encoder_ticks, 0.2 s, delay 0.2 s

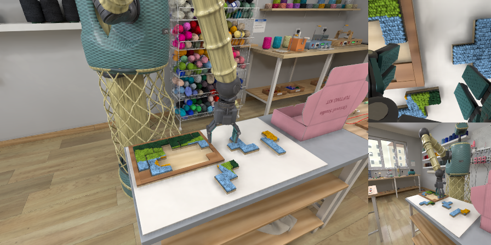R joints 117 28 14 112 99 25 -54, 633 -297 83, 0 0 -100, 91 42 0, 93. Torso joints 762. Camera 774 -937 537, -38 77 -51, 90 44 -1
3377,2370,2205,3319,3174,2337,1429,93,762

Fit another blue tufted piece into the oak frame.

3315,2336,2298,3244,3211,2391,1181,93,761
